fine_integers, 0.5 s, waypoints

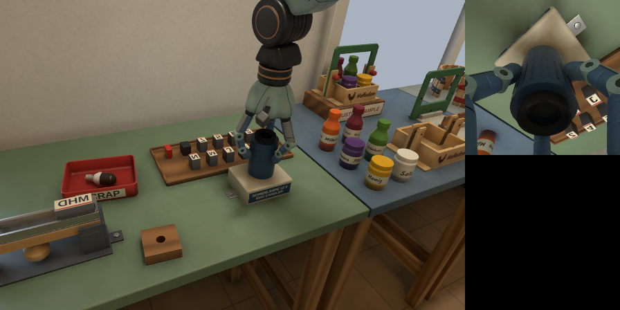R 439 294 97, 1 0 -100, 77 64 1, 48, tips 0 -31 146, 29 16 146, -28 16 146. Base. Camera -115 437 453, 83 -12 -55, -10 -99 6
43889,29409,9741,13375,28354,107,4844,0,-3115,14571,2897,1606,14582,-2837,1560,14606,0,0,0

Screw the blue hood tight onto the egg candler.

43891,29454,9790,25269,18602,97,3344,0,-95,13106,-937,-454,12215,1025,-576,12133,-16,-18,0
